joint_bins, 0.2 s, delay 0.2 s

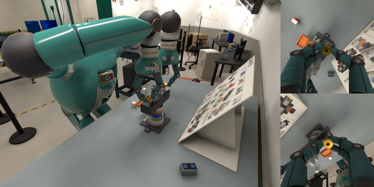R joints 127 73 -77 103 -69 97 16, 484 -197 172, 0 -1 -100, -73 -69 1, 16, tips 0 -17 145, 12 17 146, -12 16 145. L joints 138 29 -84 69 -66 93 94, 510 -69 171, 0 0 -100, 91 41 0, 17, tips 0 18 144, 12 -17 146, -12 -16 146. Torso joints 392. Base. Camera 651 -602 433, -38 78 -50, 90 43 -2

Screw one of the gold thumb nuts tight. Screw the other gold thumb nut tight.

137 130 115 129 131 121 206 2 128 128 128 128 128 128 128 128 128 123 126 137 127 121 133 47 3 128 128 128 128 129 128 128 128 128 128 128 128 128
